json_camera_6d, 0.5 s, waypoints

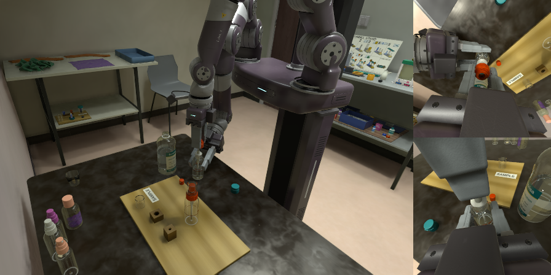R -28 87 840, -39 76 -52, -91 -23 33, 36. L -25 12 801, -5 88 48, -36 43 -83, 28. Base. Camera 537, 4 -88 -48
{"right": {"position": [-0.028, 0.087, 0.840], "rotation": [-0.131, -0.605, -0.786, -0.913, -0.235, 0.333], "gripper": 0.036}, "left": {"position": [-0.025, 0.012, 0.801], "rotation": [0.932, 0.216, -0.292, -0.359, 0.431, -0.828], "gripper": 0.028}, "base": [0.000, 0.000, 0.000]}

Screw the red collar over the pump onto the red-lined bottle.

{"right": {"position": [-0.028, 0.088, 0.840], "rotation": [-0.129, -0.604, -0.787, -0.913, -0.237, 0.332], "gripper": 0.028}, "left": {"position": [-0.025, 0.016, 0.804], "rotation": [0.928, 0.222, -0.299, -0.369, 0.432, -0.823], "gripper": 0.001}, "base": [0.000, 0.000, 0.000]}
